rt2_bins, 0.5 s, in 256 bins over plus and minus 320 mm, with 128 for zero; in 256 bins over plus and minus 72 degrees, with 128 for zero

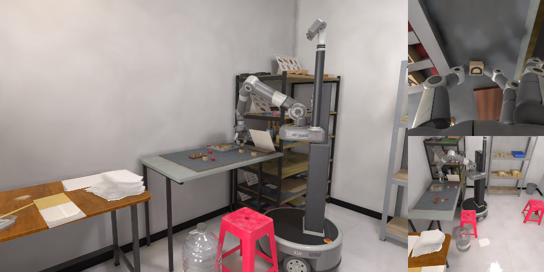R 529 -281 55, -4 -5 -100, -64 -77 6, 28, tips 0 -26 176, 30 114 166, 0 26 178, -30 116 165. Base. Camera 27 1887 491, 37 -91 -17, -93 -37 -1

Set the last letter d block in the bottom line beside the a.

0 137 145 145 128 128 197 232 128 128 128 128 127 129 128 128 128 128 127 129 128 128 128
